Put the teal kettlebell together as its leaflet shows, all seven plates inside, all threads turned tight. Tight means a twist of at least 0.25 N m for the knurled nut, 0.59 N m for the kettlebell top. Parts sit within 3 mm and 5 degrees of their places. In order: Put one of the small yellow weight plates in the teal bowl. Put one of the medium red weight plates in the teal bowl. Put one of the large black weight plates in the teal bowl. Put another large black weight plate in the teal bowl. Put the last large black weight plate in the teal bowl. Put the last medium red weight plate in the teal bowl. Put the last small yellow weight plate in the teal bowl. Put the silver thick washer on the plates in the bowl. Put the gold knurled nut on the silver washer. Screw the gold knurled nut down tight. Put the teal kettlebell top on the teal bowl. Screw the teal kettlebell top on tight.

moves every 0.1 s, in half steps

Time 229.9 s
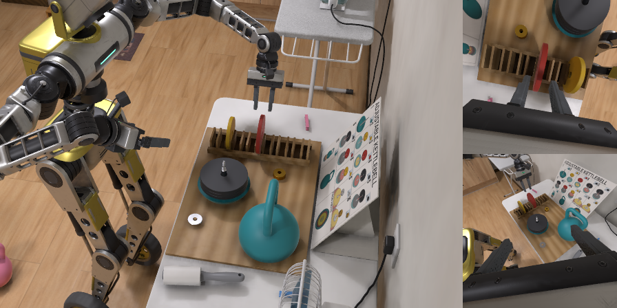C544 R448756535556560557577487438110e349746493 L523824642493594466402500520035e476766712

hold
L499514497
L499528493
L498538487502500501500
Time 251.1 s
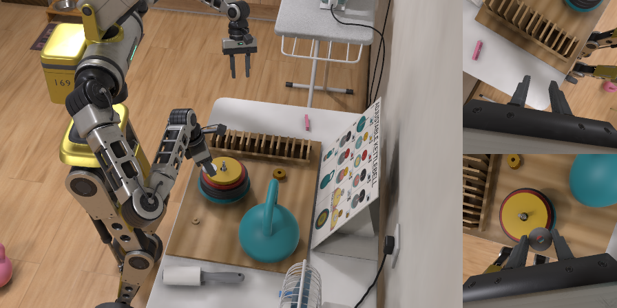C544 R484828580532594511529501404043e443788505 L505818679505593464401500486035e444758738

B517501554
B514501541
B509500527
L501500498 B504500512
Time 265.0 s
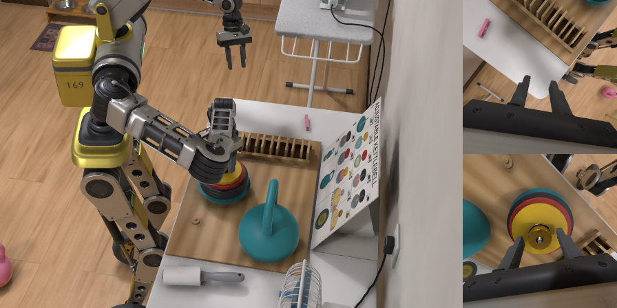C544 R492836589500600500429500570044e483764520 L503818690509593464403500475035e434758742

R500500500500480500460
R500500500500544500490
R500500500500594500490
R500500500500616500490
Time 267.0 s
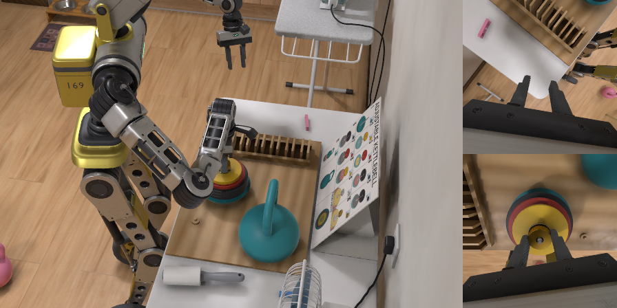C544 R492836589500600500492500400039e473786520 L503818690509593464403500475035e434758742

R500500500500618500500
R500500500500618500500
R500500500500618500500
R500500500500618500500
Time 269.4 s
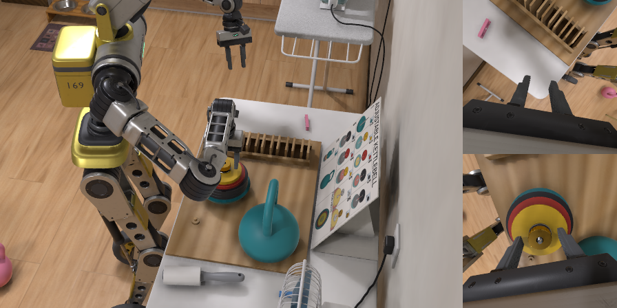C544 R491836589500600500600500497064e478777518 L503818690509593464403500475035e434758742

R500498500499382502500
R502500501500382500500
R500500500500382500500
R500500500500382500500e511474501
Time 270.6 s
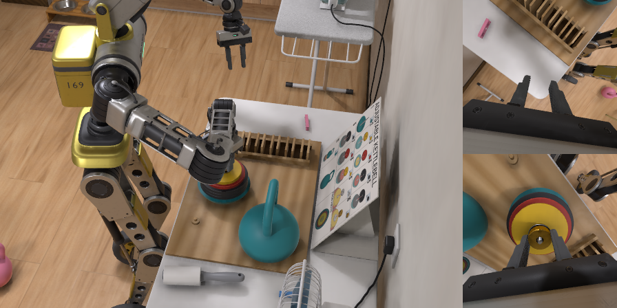C544 R492836589500600501426500568039e483764519 L503818690509593464403500475035e434758742

R500500500498544499490
R500500500500594500490e497510501
R500500500500614500490
R500500500500618500500
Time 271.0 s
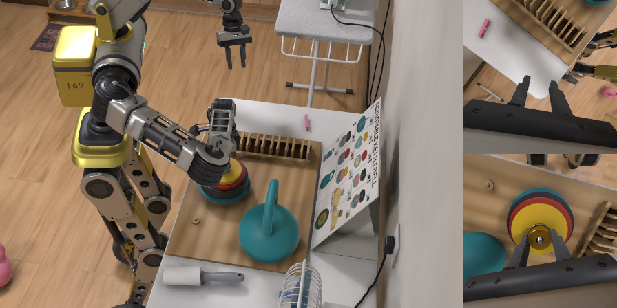C544 R492836589500600500474500597039e483766519 L503818690509593464403500475035e434758742

R500500500500620500500
R500500500500618500500
R500500500500618500500
R500500500500618500500
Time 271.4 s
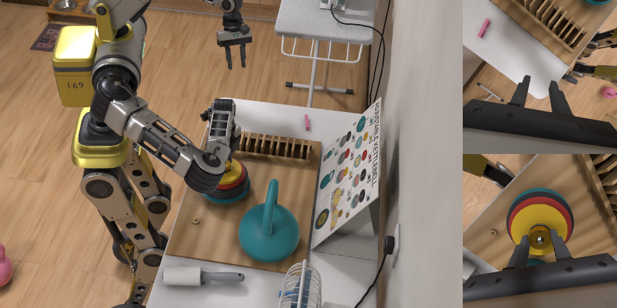C544 R492836589500600500568500573039e481771519 L503818690509593464403500475035e434758742

R500500500500618500500
R500500500500618500500
R500500500500620500500
R500500500500620500500
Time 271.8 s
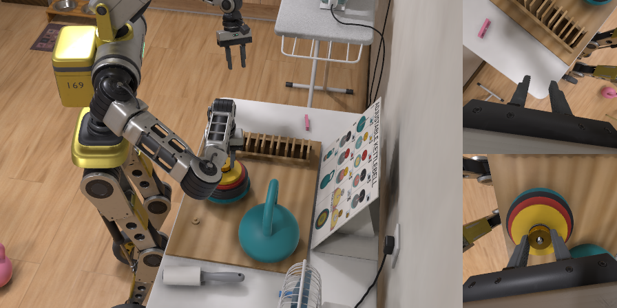C544 R492836589500600500600500492039e478776519 L503818690509593464403500475035e434758742

R500500500500618500500
R500500500500618500500
R500500500500618500500
R500500500500618500500
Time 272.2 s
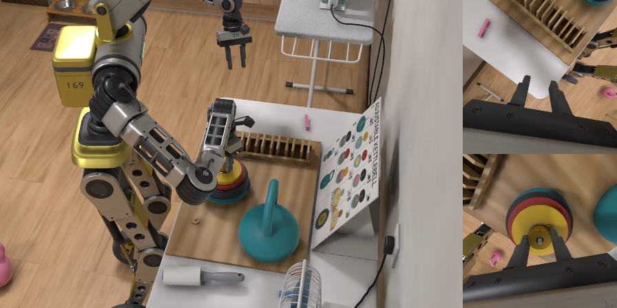C544 R492836589500600500565500424039e475782519 L503818690509593464403500475035e434758742

R500498500500618500500
R500498500500618500500e489520503
R500498500500618500500
R500498500500618500500
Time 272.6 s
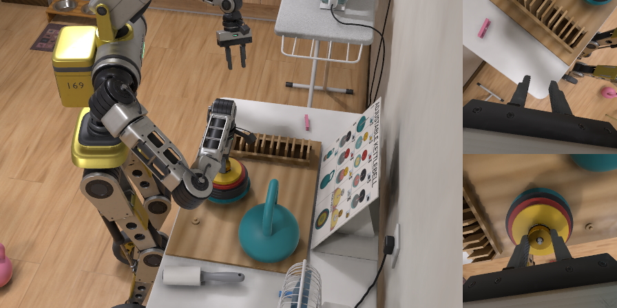C544 R492836589500600500470500404039e472787520 L503818690509593464403500475035e434758742

R500498500498618499500
R500498500498618499500
R500498500500618500500
R500498500500610500500
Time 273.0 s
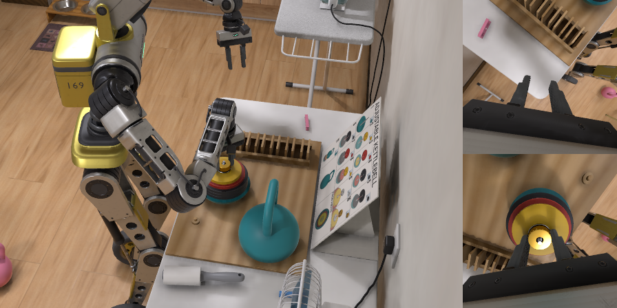C544 R492836589500600500407500463039e468794522 L503818690509593464403500475035e434758742

R500498500500570500500
hold
hold
R500498500500500500500
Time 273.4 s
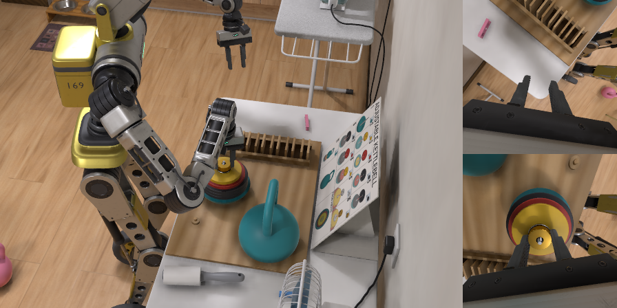C544 R492836589500600500402500482039e467796523 L503818690509593464403500475035e434758742

R500498500500492500525
R500498500500450500500
R500500500500406500500
R500502500500386500500
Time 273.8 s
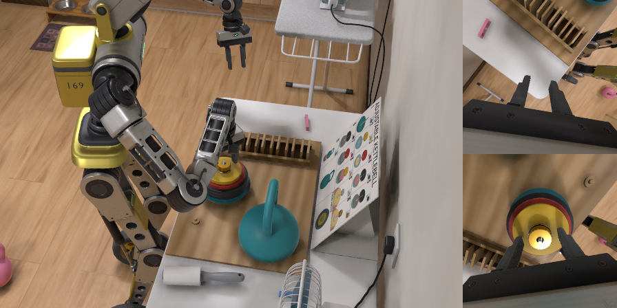C544 R492836589500600500421500439064e469794522 L503818690509593464403500475035e434758742

R500500500500382500500
R500500500500382500500
R498500499500382500500
R500500500500382500500
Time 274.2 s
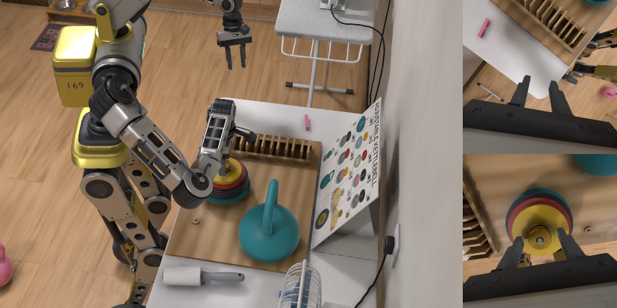C544 R491836589500600500498500400064e473787520 L503818690509593464403500475035e434758742

R500498500500382500500
R500500500500384500500
R500500500500384500500
R501500498500382500500
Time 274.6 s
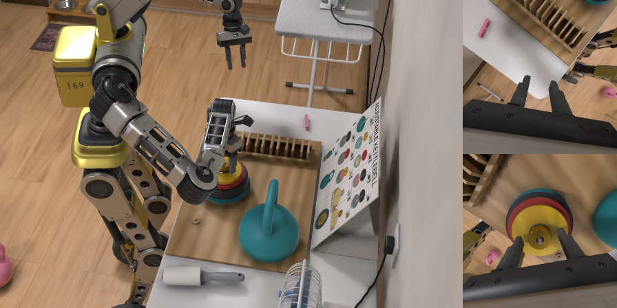C544 R492836589501600500577500436064e476781519 L503818690509593464403500475035e434758742

R500500500499382502500
R500500500499382502500
R499498502502382501500
R500498500502382501500
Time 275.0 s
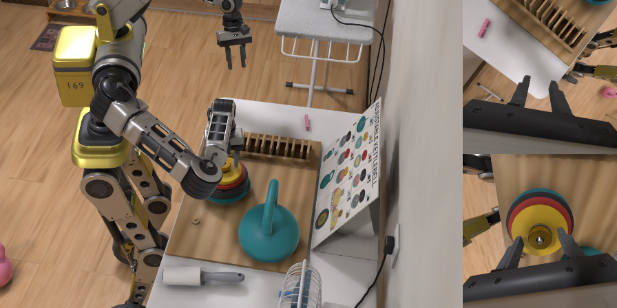C544 R492836589500600500598500520064e478776519 L503818690509593464403500475035e434758742

R500500500500382500500e513470500
R500500500500384500500
R502500501500384500500
R500500500500382500500
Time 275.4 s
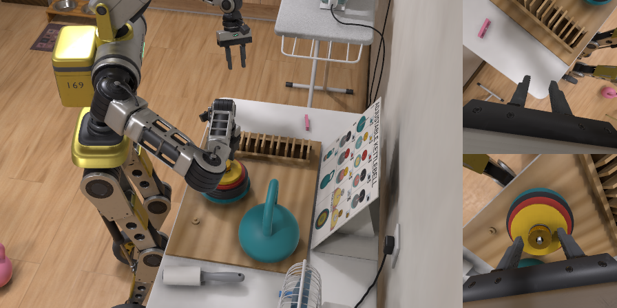C544 R492836589500600500547500589064e481770519 L503818690509593464403500475035e434758742

R500500500500382500500
R500500500500382500500
R500500500500382500500
R500500500500382500500
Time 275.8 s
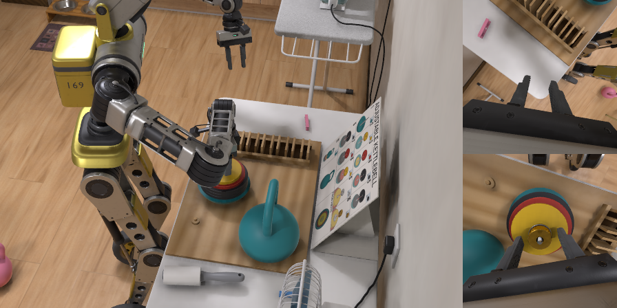C544 R492836589500600500460500592064e483766519 L503818690509593464403500475035e434758742

R500498500500390500460
R500500500500430500460
R500500500500482500460
R500500500499544502490
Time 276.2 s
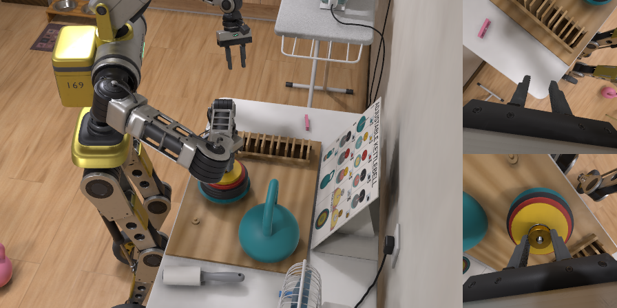C544 R492836589500600500430500572038e484763520 L503818690509593464403500475035e434758742

R500500500499594502490
R500502500500614500490
R500500500500618500500
R500500500500618500500
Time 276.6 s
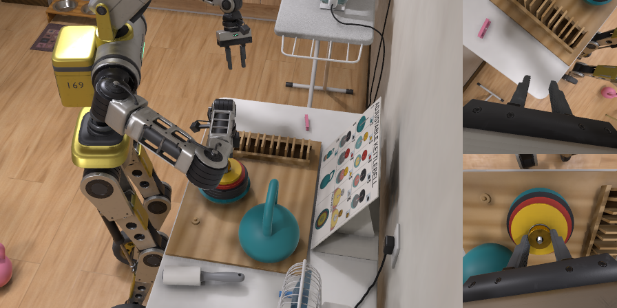C544 R492836589500600500508500600038e482768519 L503818690509593464403500475035e434758742

R500500500500618500500e494516499
R500500500500618500500
R500500500500618500500
R499500502500620500500
